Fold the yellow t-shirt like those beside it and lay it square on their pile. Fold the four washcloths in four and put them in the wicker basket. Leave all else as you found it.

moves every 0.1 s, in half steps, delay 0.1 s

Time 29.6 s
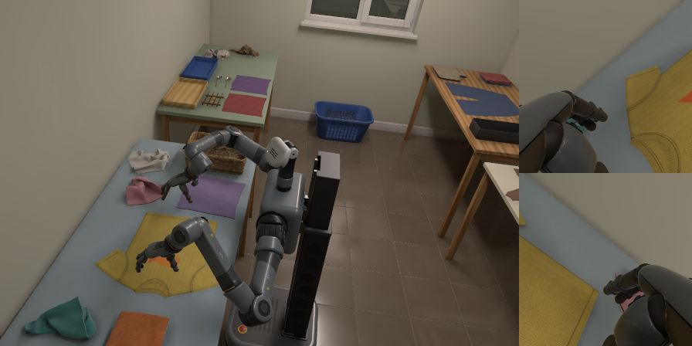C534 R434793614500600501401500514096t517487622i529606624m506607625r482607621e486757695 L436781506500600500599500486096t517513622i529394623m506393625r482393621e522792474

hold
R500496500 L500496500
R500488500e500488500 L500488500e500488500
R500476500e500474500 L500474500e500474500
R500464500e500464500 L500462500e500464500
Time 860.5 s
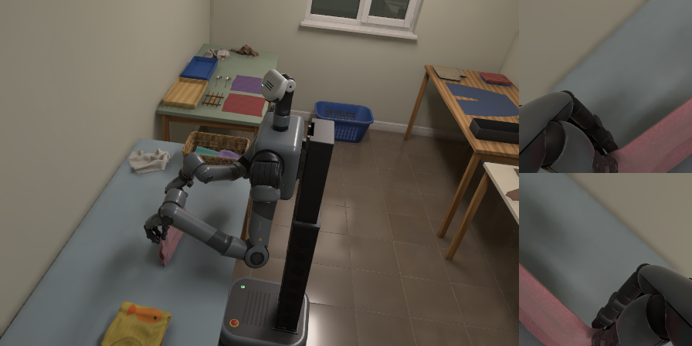C534 R434791601520598497402520506000t516536624i524551625m506551625r487548621e503774664 L427792551519598497596480480000t516462623i524446625m506446625r487452621e516778526

R447540510498500490500e446468534 L445540509498500490500
R444540510497500489500e444462527 L442540509500500489500
R445540509497500486500e444458521 L445542509498500487500
R445540509497500486500e444454516 L445540509498500487500
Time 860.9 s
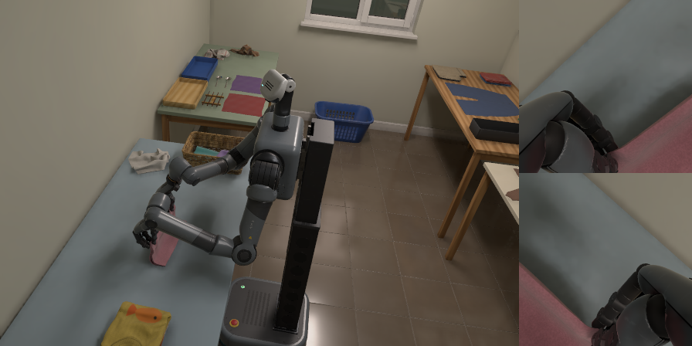C534 R423800602528596496404528506000t516536624i524551625m506550624r487548621e491766670 L416801552528596496594472480000t516462623i524446625m506446625r487452621e504777529

R445538509497500486500e448454509 L446538507498500487500
R448536509497500489500e460462493 L449538507498500487500
R452534507497500489500 L451536508497500489500t505469486
R456530505498500490500 L456530508498500490500
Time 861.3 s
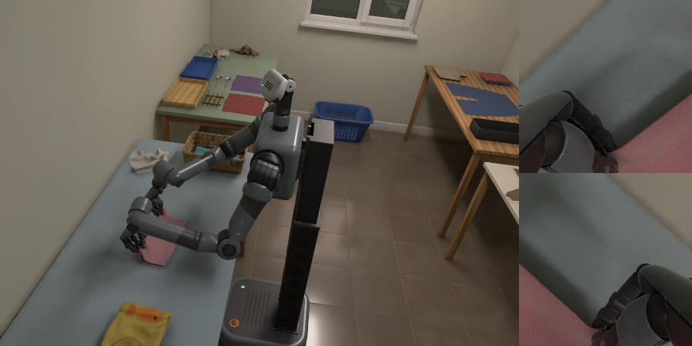C534 R412809604538592495408538506000t516536624i524551625m506550624r487548621e482758668 L405809554538592495590461480000t516462624i524446625m506446625r487452621e491773533

R462526505497500492500 L461526507500500492500
R468522505498500493500 L468522505500500494500
R475518504498500496500 L473518505498500496500
R484510502 L486510503
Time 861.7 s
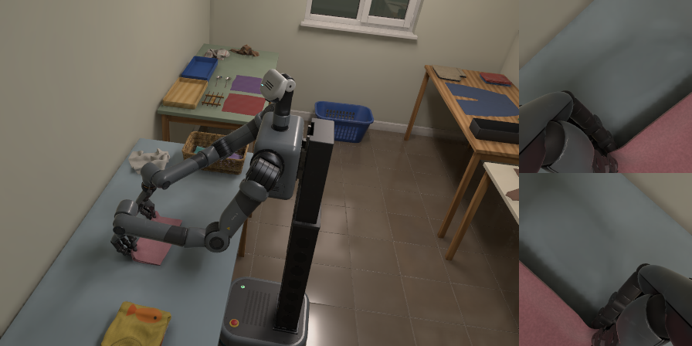C534 R404814605545589494411545505000t516536624i524551625m506550624r487548621e478753662 L397815555544589494587455481000t516462624i524446625m506446625r487452621e482769535

R494502500500500500500 L496502502
hold
hold
hold
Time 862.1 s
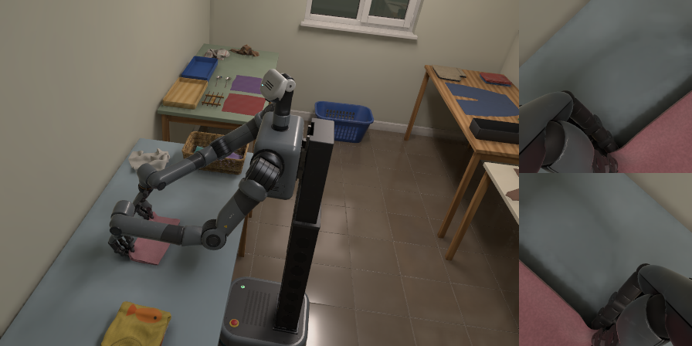C534 R403815605545589493411545505000t516536624i524551625m506550624r487548621e477753661 L395815555545589494587455481000t516462624i524446625m506446625r487452621e481768536

Lt505470486
Rt503522491i499490496m500498498r500505500 Lt504479491i499511495m500504497r500495501
R499498501t501504498i501505500m500509500r499510500 L499498501t502498498i500496499m500494499r499490500
Rt500491499i501514499m500513500r498518500 L497498500500502500500t501512500i501486501m500489500r498478502
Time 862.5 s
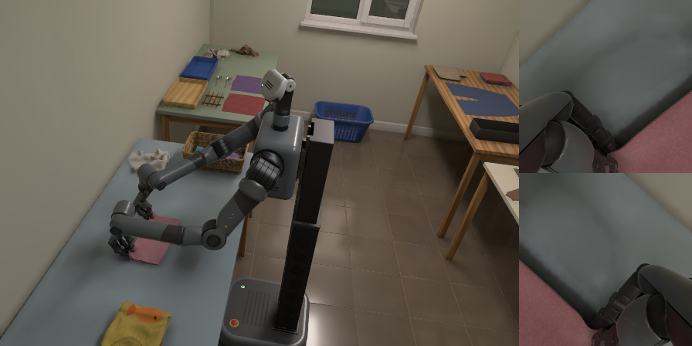C534 R403815605545589493411545505000t516536624i524552625m506551624r487550621e477753661 L395815555545589494587455481001t516462623i524445625m506444625r487450621e481768536

R499498501500502500500t500488500i502516500m500516500r499513500 L497498500t501514500i501486500m500488500r499485500
R499498501t500488500i502516499m500512500r499508500 L497498500t500514501i501489500r499490499
R499498501t500495501i501507500m500506501r500505500 L499498501t500506500i500496499
Ri500501500 L499498501t500501500i500500499m500499500
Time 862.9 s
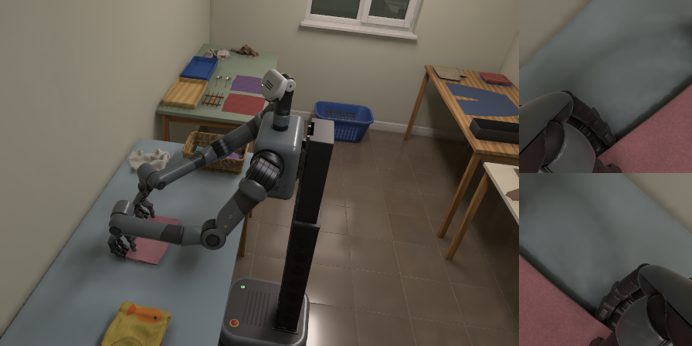C534 R403814605545589493411545506027t516525623i526569624m506568624r486566621e477752661 L395815555545589493587455480028t517475623i526431625m506432625r486432621e480768536

Li500501500
Rm500499500
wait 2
R490490502500500503500 L493492502
R483480503503500506500 L486480503502500504500
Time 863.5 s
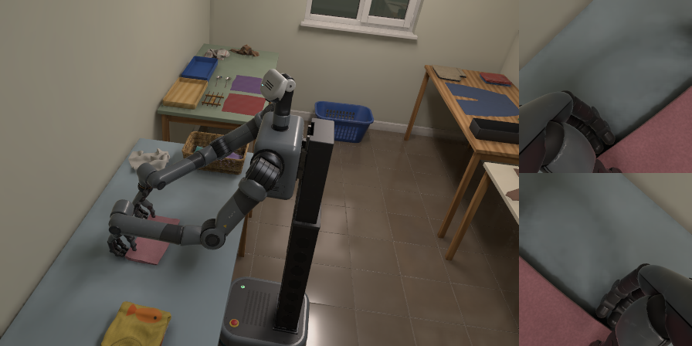C534 R402814605545589493411545506028t516525624i525569625m506568625r485569621e477752661 L394815555545589493587455480027t517475623i525431625m506431625r485431621e480767536

R483464503503500511500 L484464502503500511500
R489454503502498518500 L489454500503500517500
R496452502502494521500 L496450499503504520500
R500456500503490520500 L500454500503510520500
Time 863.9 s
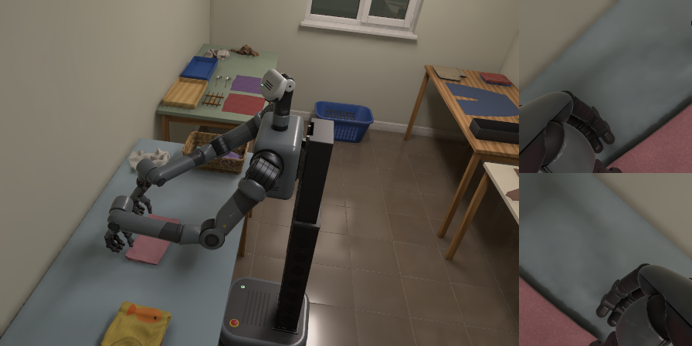C534 R399806606535593495407536506028t516525624i525569625m506568625r485569621e477752665 L391807556536593495591464479027t517475623i525431625m506431625r485431621e481768534

R501464499502484518500 L503462500505516518500
R501472499500476514500 L506470497503522514500
R501478499500474511500 L511476494503526511500
R503480500500474511500e501496528 L514478494503526511500
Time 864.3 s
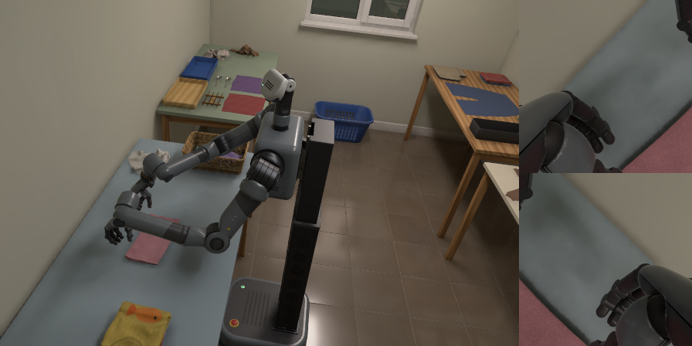C534 R399799606523597500403523493028t516525624i525569625m506568625r485569621e478753671 L392799556523597493591476466027t517475623i525431625m506431625r485431621e485769531

R504486501500476511500 L520484494503524511500
R506490500500478508500 L522490494505522510500
R506494500499482507500 L521494492503518508500
R504496501499486507500 L517496494502512507500
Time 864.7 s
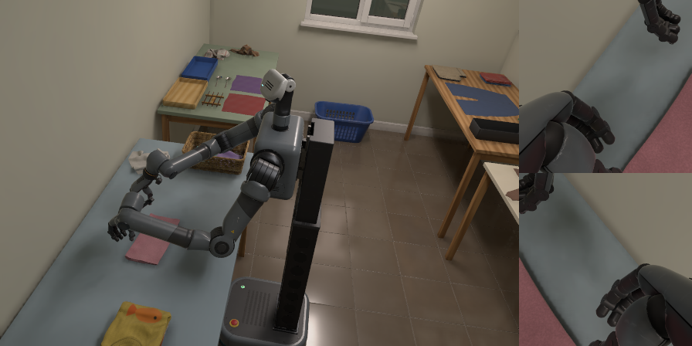C534 R399796606516599504404516476028t516525624i525569625m506568625r485569621e479753676 L395796554514599493585484449027t517475623i525431625m506431625r485431621e490771528

L510500495500506503500
R501500501500498500500
L500500500
L500500500501500499500
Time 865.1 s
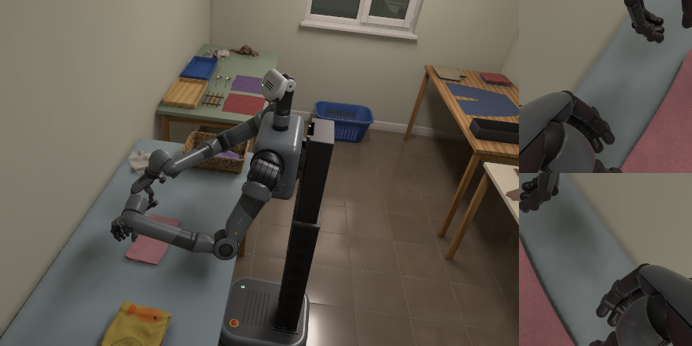C534 R400796606513599504405514471028t516525624i525569625m506568625r485569621e480753677 L397796554512599492583486446027t517475623i525431625m506431625r485431621e492772527

hold
hold
R500496497499494501500t500499500i500502500m500502500r500502500 L507496501501506501500t500503500i500497500m500497500r500497500
R501494496499486501500t500493500i501507500m500508500r499508500 L514494502501514501500t500507500i501493500m500493500r499493500
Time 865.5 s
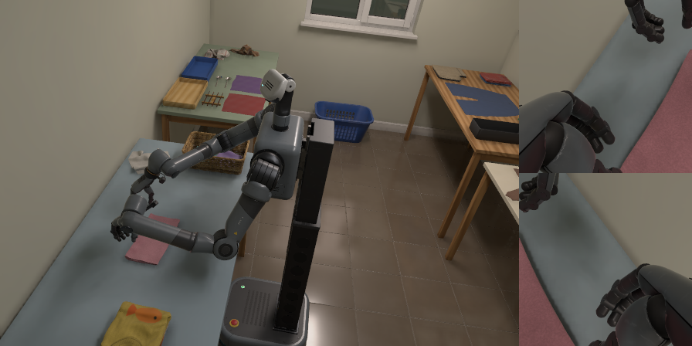C534 R400796606513599504405514471028t516525624i525569625m506568625r485569621e480753677 L397796554512599493583486445027t517475623i525431625m506431625r485431621e492772527

R501494496497482503500 L520494502503518503500
R501492493497480503500 L523492505503520503500
R503492489497476503500 L527492506503524503500t500502500
R502492486499472504500 L529494508503528503500
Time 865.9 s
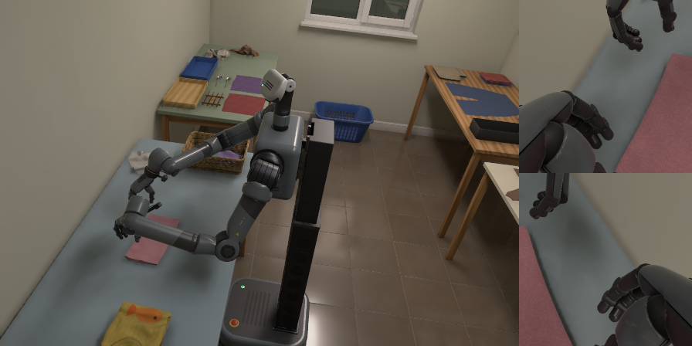C534 R400795605510599504410511458041t516518624i526575625m506576625r485576621e479752679 L401794554509599493574489434041t517482623i526425625m506424625r485424621e495772525

R504496484497470506500 L530496509504530504500
R504496484496470504500 L530496512504530504500
R504498482496468504500 L533498515504532504500
R504498479496466504500 L533498517504534504500
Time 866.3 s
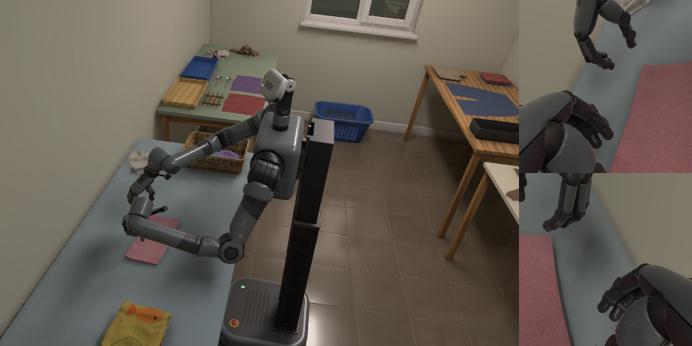C534 R400794601506600504421507439042t516518624i526576625m506576625r485576621e479751680 L408794557505600494558493419041t517482623i526424625m506424625r485424621e498773524

R505500474496466504500 L533500520504534504500
R505500472496466504500 L533502523506534503500
R506504462496466502500 L533504532504536501500
R507508455497466500500 L535510539503536500500
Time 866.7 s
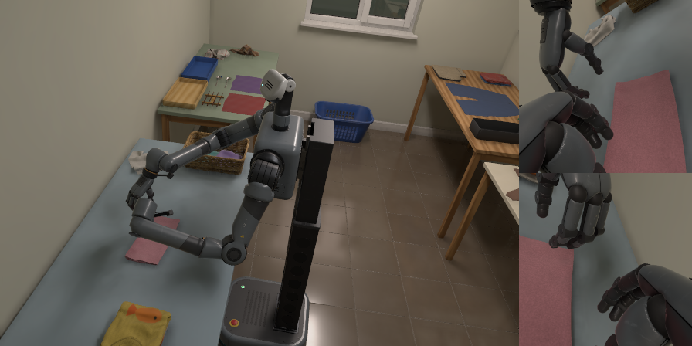C534 R401794595501600503439503421042t516518624i526576625m506576625r485576621e476749678 L415794562501600497535497406041t517482623i526424625m506424625r485424621e500773523

R507516449497466500500 L535518544503536500500
R508520447497466500500 L534522546503534500500e502508516
R507524452496466502500 L531526543503532500500
R507524460496468502500 L524528536503532500500
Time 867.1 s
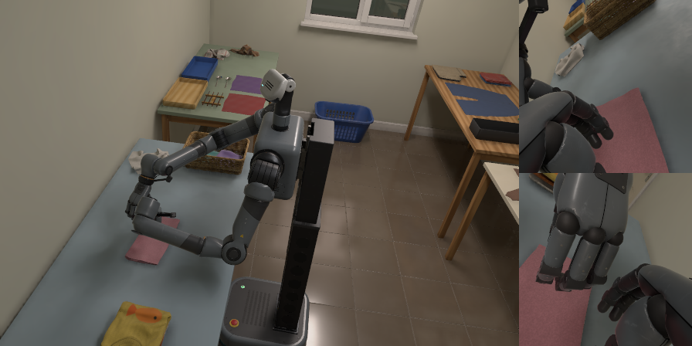C534 R403797584501600501462502408042t516518624i526576625m506576625r485577621e473746669 L422798571500600499509499400041t517482623i526424625m506424625r485424621e501774525

R506528473497472500500 L516528526501530499500
R502528483499476501500 L509530517500526500500
R501534493499486501500 L504536507501516501500
R501540499 L501542501
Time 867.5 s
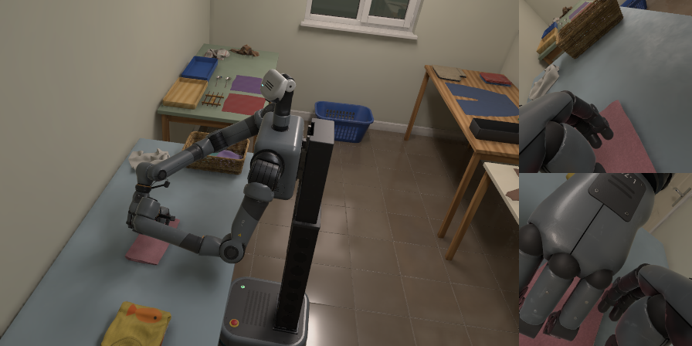C534 R404804579500600500481500402042t516518624i526576625m506576625r485577621e472746662 L425804576500600500489499401041t517482623i526424625m506424625r485424621e499774526

R501542501 L500542500
R500538500500500500500 L500536500
R500524500 L500522500
L500508500
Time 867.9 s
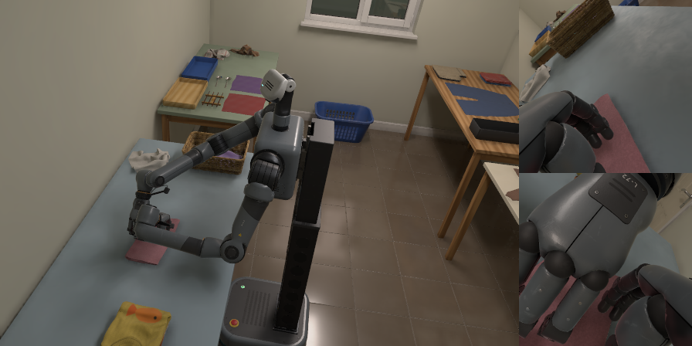C534 R404812579500600500481500402042t516518624i526576625m506576625r485577621e473747659 L425813576500600500488500401041t517482623i526424625m506424625r485424621e500775527

hold
hold
hold
hold
R500504500 L500504500
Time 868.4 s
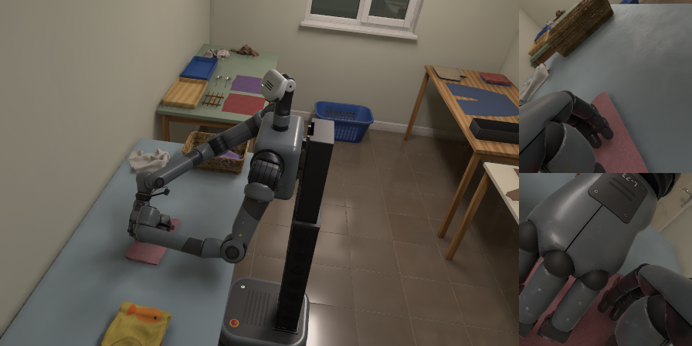C534 R404812579500600500481500402042t516518624i526576625m506576625r485577621e473747659 L425813576500600500488500401041t517482623i526424625m506424625r485424621e500775527

R500512500 L500510500499500499500
R501516499 L500516500
R501518499 L499516499
R501518501 L499516499
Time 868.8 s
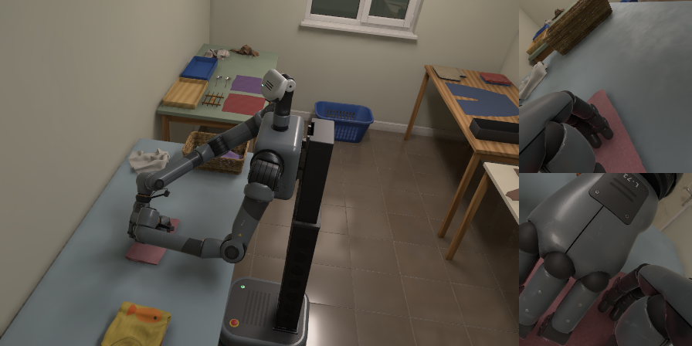C534 R404815579500600500481500402042t516518624i526576625m506576625r485577621e474748657 L425816576500600500488500401041t517482623i526424625m506424625r485424621e500775527

R500518503501500499500 L500516500
R500516503 L500514500
R501514501 L500512500
R500510503i500501500 Li500499500
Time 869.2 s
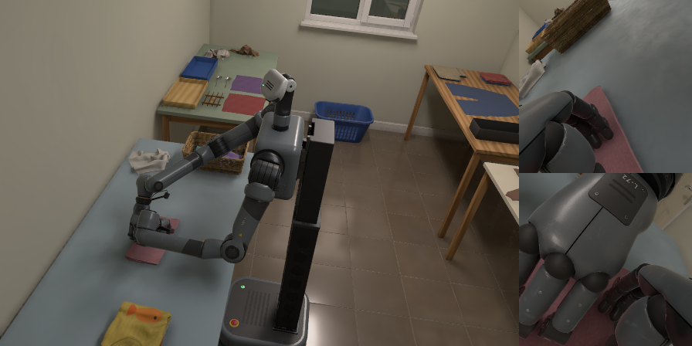C534 R404817579500600500481500402041t516518624i526575625m506576625r485577621e474748655 L425818576500600500488500401041t516483623i526425625m506425624r485424621e500775527

Rt501499499 L499506499
L499506499
R500508503 Lm500499500
Rt501499500
Lm500499501
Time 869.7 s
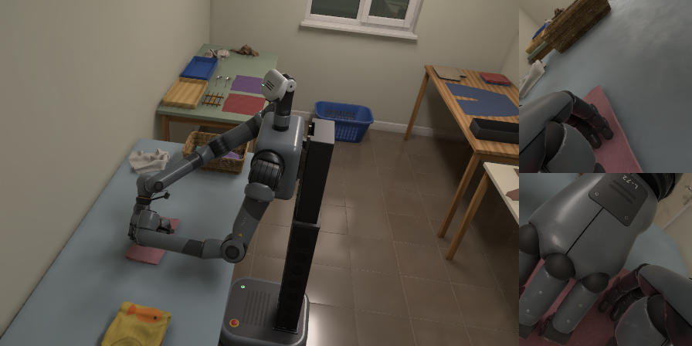C534 R404817579500600500481500402042t517518623i526576625m506576625r485577621e474748656 L425818576500600500488500401042t517483623i526424625m506424625r485424621e500775527

hold
Rt501499501 Li500498501
Ri500501500 Lt501499501m500498501
hold
Li500498500
Rt500505500i500496500m500495500r500495500 L500506500t500494500i499506500m500505500r500505500
hold
Rt500505500i500496500m500495500r500495500 Lt500494499i499507499m500506499r500505500
Rt500505500i500496500m500495500r500495500 Lt500494499i499507499m500506499r500505500
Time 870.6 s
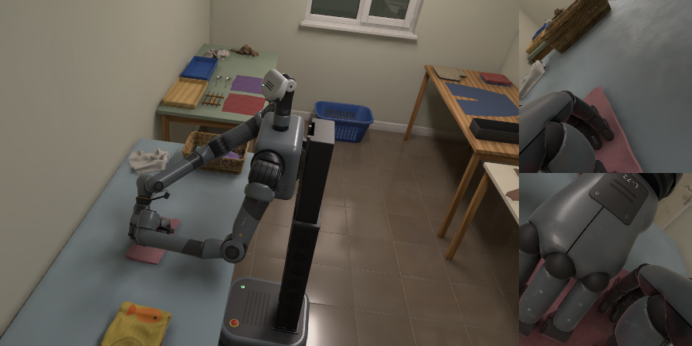C534 R404817579500600500481500402035t516521624i526573624m506572625r485572621e474748656 L425818576500600500488500401034t517479624i526429625m506428625r485428621e500775527

Ri500496500m500495500r500495500 L499506499i499506500m500505500r500505500
Rt500505500i500496500m500495500r500495500 Lt500496500m500504500r500505500
Rt501505500i500496500m500495500r500495500 Lt500496500i499506500m500504500r500505500
R499508501t501506500i500496500m500495500r500495500 Lt500496500i499507499m500505500r500504500
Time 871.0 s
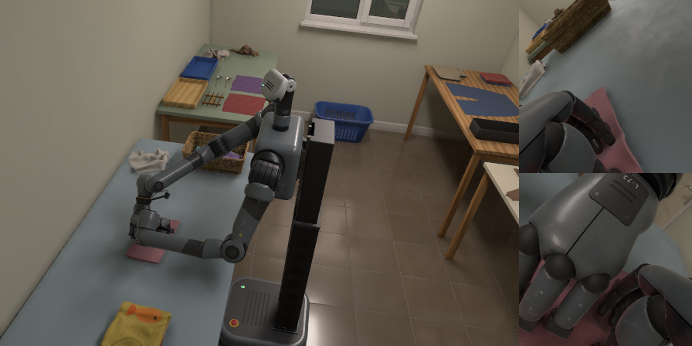C534 R404817579500600500481500402028t516524624i526569624m506567625r486566621e474748656 L425818576500600500488500401025t516475624i525434625m506433624r486434621e500775527

Rt501506500i500496500m500495500r500495500 L499508499t500495500i499508499m500505500r500505500
Rt500507499i500496500m500494499r500495500 Lt500494500i499507500m500505500r500505500
Rt500508499i500495500m500494499r500495500 L499506499t500494500m500505500r500505500
R499508501t500508499i500495500m500494500r500494500 Lt500493499i499507499m500505500r500505500
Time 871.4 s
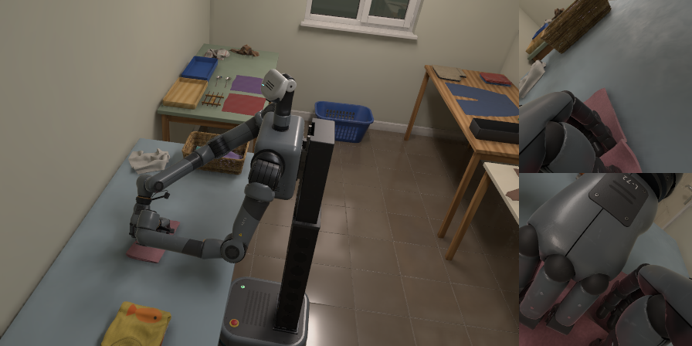C534 R404817579500600500481500402020t516527624i525565625m506562625r486560621e474748656 L425818576500600500488500401017t516473624i525441625m506439625r486440621e500775527

Ri500495500m500495500r501494500 Lt501497499i499508499m500505500r500505500
Rt501502500i499494500m500495500r501494500 Li499507499m500505500r500505500
Ri499494500m500494500r501494500 Li499506499m500505500r500506500
Ri499493499m500494499r501494500 Li499506499m500506500r501506500
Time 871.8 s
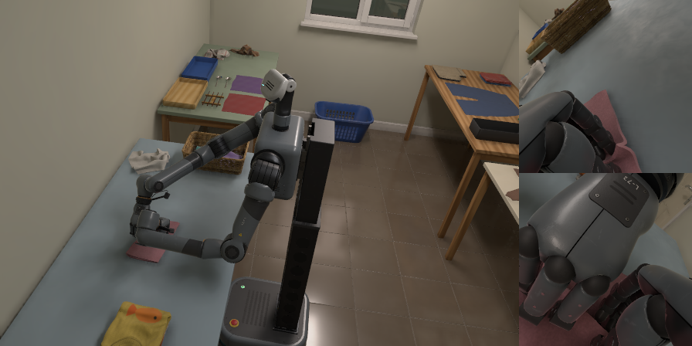C534 R404817579500600500481500402012t516530624i525561625m506557625r487553621e474748655 L425818576500600500488500401009t516471624i524448625m506444625r487445621e500775527

R499508504i499492499m500493499 Lm500506500r501506499
Ri499492499m500493499 Lm500506499
Ri499493499 L500508497t501491499i500503499m500502499
Rt501510498m500497499 Lt502479494i499510496m500505497
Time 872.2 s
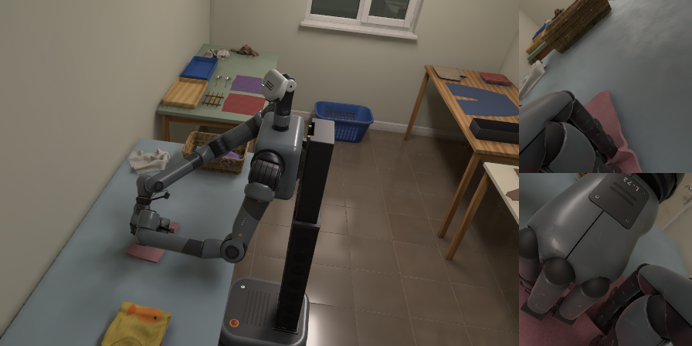C534 R404817579500600500481500402008t517529625i524555626m506551625r487548621e474748656 L425818576500600500488500401006t517472624i524451625m506449625r487451621e500775527

Rt502522494i499489496m500495497 Lt503469489i499516493m500508495
Rt503532488i499483492m500492495 Lt504467487i499518491m500509495
Rt504534486i498482491m500490494 Li499518491m500510495
hold
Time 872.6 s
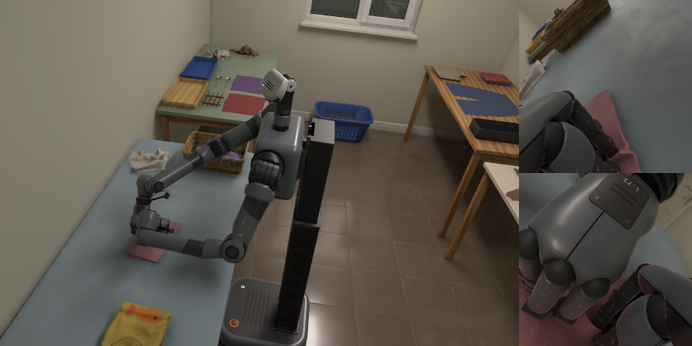C534 R404817579500600500481500402000t516534624i524551624m506550625r487547621e474748656 L425818576500600500488500401002t516468624i524450625m506449625r487451621e500775527

hold
Rm500489495
R496510504i499483492
Li498519491
R497508506
hold
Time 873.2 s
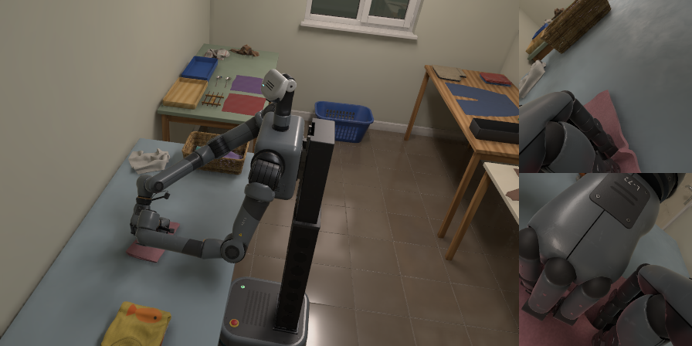C534 R404817578500600500481500402000t516535624i524551624m506550625r487547621e474748655 L425818576499600500488500401002t516468624i524450625m506449625r487450621e500775527

Lt504468487
hold
Lm500511495
hold
L501506499
hold
hold
L500508497
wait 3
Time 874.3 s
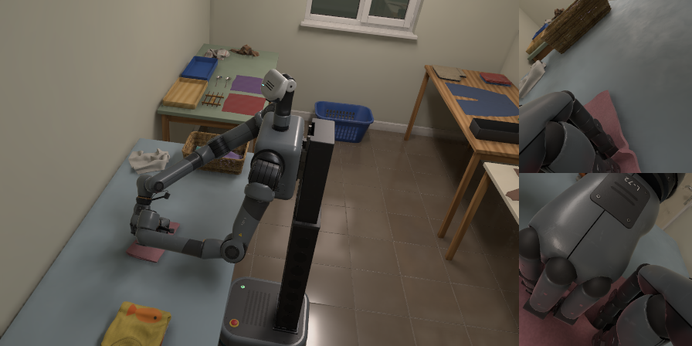C534 R404817579500600500481500402000t516535624i524551624m506550625r487547621e474748656 L425818576500600500488500401002t516468624i524450625m506449625r487450621e500775527

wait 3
R496496507 L500496500
R495484509 L501484499500498497500
R493470507t504531486m500488494 L500470497
R496458504 L500458497
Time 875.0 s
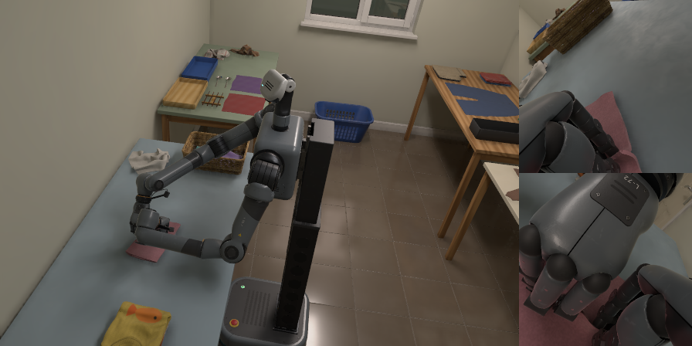C534 R404814579501600500481500402000t516535624i524551624m506551626r487547621e474748658 L425815576501600500488500401001t517467624i524450625m506449626r487451621e500775526

R497448503i499482492 L501450499
R497444500 L503446497
R496442496501500501500 L500444494
R495440490501498501500 L500442489500498500500e489494495
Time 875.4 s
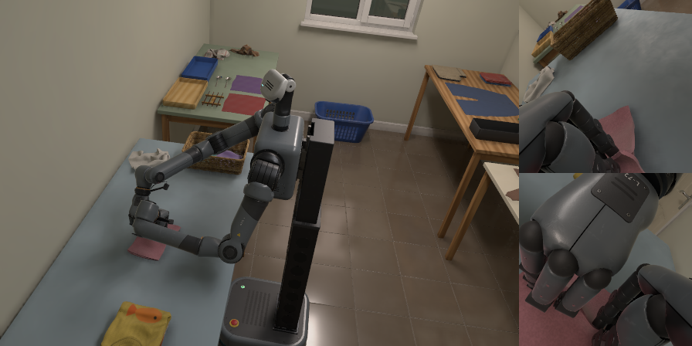C534 R404803579500600500481500402000t516535624i524551625m506550626r487547621e472745661 L425803575500600500489500401001t517467624i524450625m506449626r487451621e498773524

R494440486 L498442484e489494495
R494442483 L498444482
R494446480 L498450479e484482476
R492450476 L499456475e485474464
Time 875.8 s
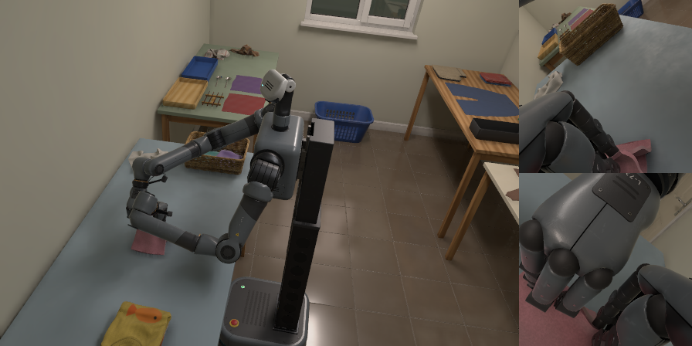C534 R403791575500600501482501402000t516535624i524551625m506550626r487547621e469741660 L424791572500600500489500401001t517467624i524450625m506449626r487451621e495771522

R492458473 L498462470e488470458
R494464472 L496466469e489470459
R492470473 L496474472
R494478478 L498482476
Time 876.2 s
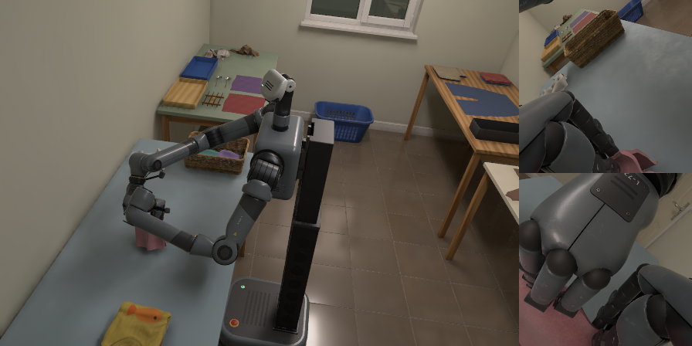C534 R402784569500600501482501402000t516535624i524551625m506550626r487547621e468736655 L423784565500600500489500401001t517467624i524450625m506449626r487451621e493765514

R495486487 L500490486
hold
hold
hold
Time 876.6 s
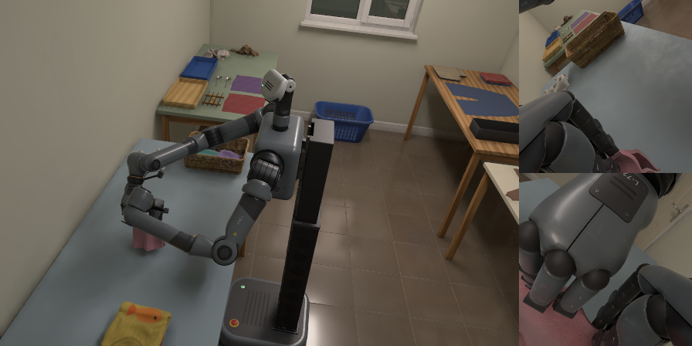C534 R402782567500600501482501402000t516535624i524551625m506550626r487547621e467735653 L423782564500600500490500401001t517467624i524450625m506449626r487451621e493764513

hold
hold
hold
hold
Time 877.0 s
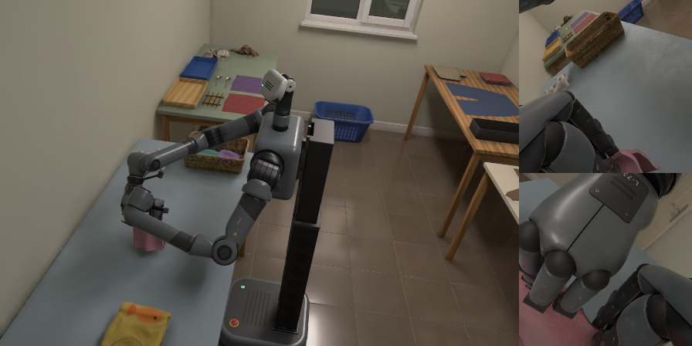C534 R402782567500600501482501402000t516535624i524551625m506550626r487547621e467735653 L423782564500600500490500401001t517467624i524450625m506449626r487451621e493764513

hold
hold
hold
hold
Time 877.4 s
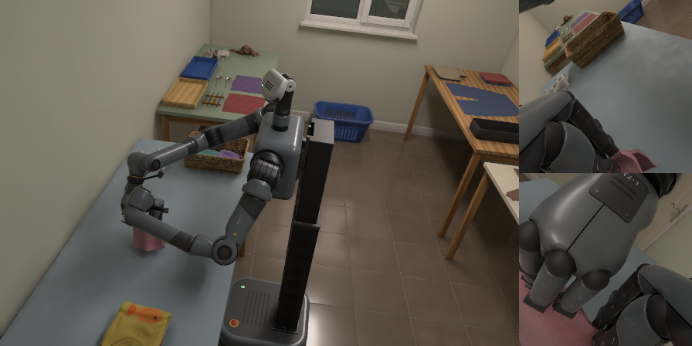C534 R402782567500600501482501402000t516535624i524551625m506550626r487547621e467735653 L423782564500600500490500401001t517467624i524450625m506449626r487451621e493764513

hold
hold
hold
hold
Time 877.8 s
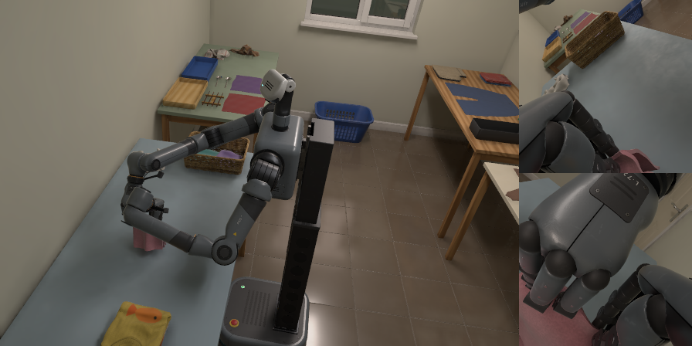C534 R402782567500600501482501402000t516535624i524551625m506550626r487547621e467735653 L423782564500600500490500401001t517467624i524450625m506449626r487451621e493764513

hold
hold
hold
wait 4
R499492501500500506500 L504498498502500504500
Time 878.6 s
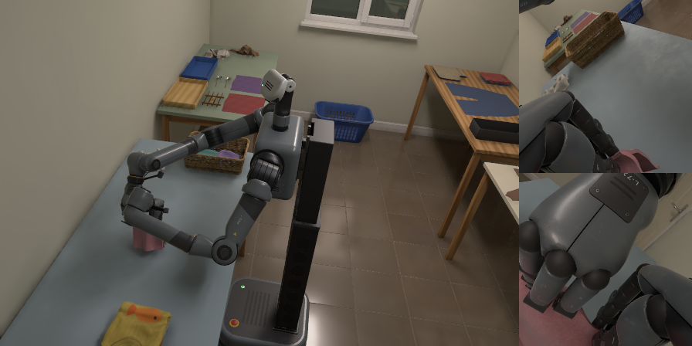C534 R402782567500600501482501402000t516535624i524551625m506550626r487547621e467735653 L423782564500600500490500401001t517467624i524450625m506449626r487451621e493764513

R503486500502500513500 L506496497502500510500
R506480500502500518500 L507494496502500516500
R507476498502500521500 L508494497502500521500
R507476498502500524500 L508494497502500524500
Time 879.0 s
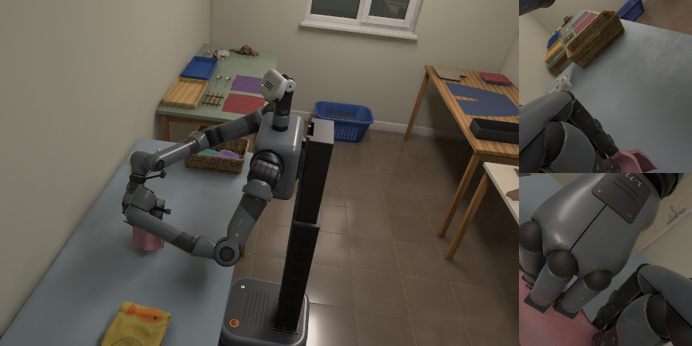C534 R402779566491600501482500402000t516535624i524551625m506550626r487547621e468737658 L424781563491600501489501401001t517467624i524450625m506449626r487451621e497765511

R506476497505500527500 L508496494502500524500
R508476497505500527500 L505498494504498525500
R510478495504500528500 L505502494504500528500
R510480495504500528500e502502521 L505502494504500528500
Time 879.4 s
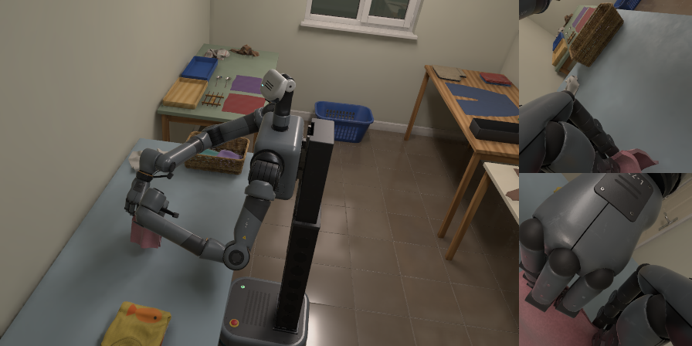C534 R404774565472596504482499402000t516535624i524550625m506550626r487547621e468739663 L424780562473596504489501401001t516467624i524450625m506449626r487451621e506767510

R510482495505500527500 L504502496504500525500
R508484497504500525500 L504504496505498524500
R508488497503500523500 L504506496503498523500
R506492497502500518500 L503504497502500518500
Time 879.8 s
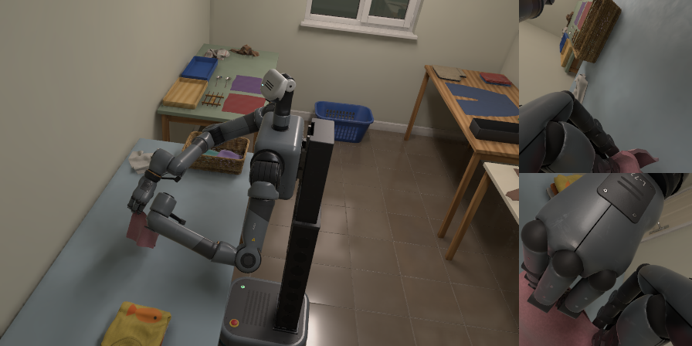C534 R405770564455589506483498402000t516535624i524551625m506550626r487547621e469740665 L424780561456589506489502401001t516467624i524450625m506449626r487451621e516770511

R504494498503500514500 L503504497500500514500
L501504499500500508500
R500498500500500503500
hold
